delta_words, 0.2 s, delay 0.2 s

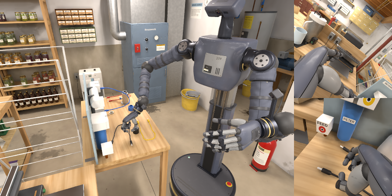R -118 710 915, 5 93 -37, -97 -5 -25, 8, tips 17 31 106, 18 64 108, 6 44 74, -10 40 66, -21 39 59. L 206 341 460, -84 24 50, 53 9 85, 96, tips 15 12 123, 21 -106 124, 4 -106 125, -13 -107 122, -28 -104 102. Base. Camera 766, 0 45 89, 100 1 0

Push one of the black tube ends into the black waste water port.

R right 5 down 40 near 18 cw 1t500500500i500500500m500500500r500500500l500500500 L right 0 B500500500
